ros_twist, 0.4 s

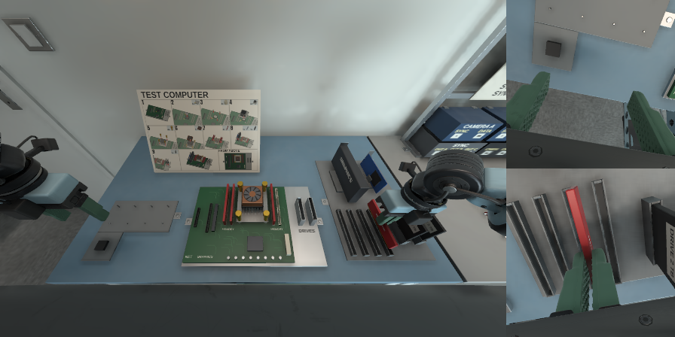R 370 -363 75, 0 0 -100, 0 -100 0, 6. L 339 375 178, 0 0 -100, -1 -100 0, 78. Base. Head 0 50. Camera 179 0 526, 64 0 -77, 0 -100 0

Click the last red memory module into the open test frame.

right_twist: {linear: {x: 0.056, y: 0.212, z: 0.043}, angular: {x: 0.00, y: 0.00, z: 0.00}}
right_gripper: {position: 0.000}
left_twist: {linear: {x: 0.000, y: 0.000, z: 0.000}, angular: {x: 0.00, y: 0.00, z: 0.00}}
left_gripper: {position: 0.078}
cmd_vel: {linear: {x: 0.000, y: 0.000}, angular: {z: 0.000}}
head: {pan: 0.00, tilt: 0.00}
